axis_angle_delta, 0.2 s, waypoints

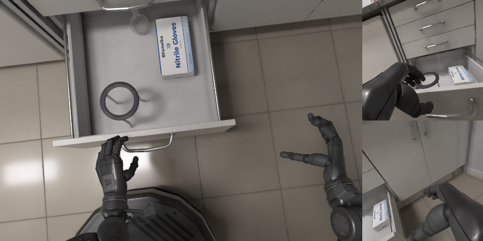R 603 -61 540, 0 78 -63, 100 -1 -2, 96, tips 15 -12 123, 21 106 124, 4 106 125, -13 107 122, -28 104 102. L 309 260 457, 56 17 -81, -37 -82 -43, 51, tips 15 -14 124, 21 -80 125, 4 -80 125, -12 -81 122, -27 -83 109. Camera 395 133 1256, 8 8 -99, 62 -79 -1

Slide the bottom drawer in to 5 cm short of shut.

right position: 0.0 0.1 0.1; rotation: -0.09 -1.00 -0.01 0.2
left position: -0.2 -3.0 -2.2; rotation: 0.67 0.33 -0.67 9.7; gripper: 5.1; thumb: 0.0 0.0 0.0; index: 0.0 -0.1 0.0; middle: 0.0 0.0 0.0; ring: 0.0 0.0 0.0
